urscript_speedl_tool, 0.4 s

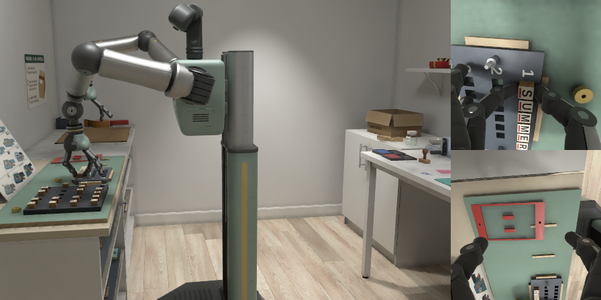R -630 252 2111, 1 100 1, 99 -1 17, 100, tips 0 -59 145, 23 101 130, 0 58 147, -23 102 129. L -541 401 1673, 6 100 1, -99 6 -14, 17, tips 0 19 145, 23 -78 145, 0 -16 147, -23 -78 145. Base. Camera 454, 0 19 98, 100 0 0

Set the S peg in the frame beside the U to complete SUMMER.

speedl(in_tool([0.000, 0.000, 0.000, 0.00, 0.00, 0.00]), a=5) # right
rq_move(53) # right
set_thumb([0.000, 0.000, 0.000]) # right
set_index([0.000, 0.000, 0.000]) # right
set_middle([0.000, 0.000, 0.000]) # right
set_ring([0.000, 0.000, 0.000]) # right
speedl(in_tool([0.013, -0.005, -0.063, 0.00, 0.01, 0.24]), a=5) # left
rq_move(207) # left
set_thumb([0.000, 0.007, 0.000]) # left
set_index([0.000, -0.014, -0.008]) # left
set_middle([0.000, -0.009, 0.001]) # left
set_ring([0.000, -0.013, -0.006]) # left
set_base([0.000, 0.000, 0.000])
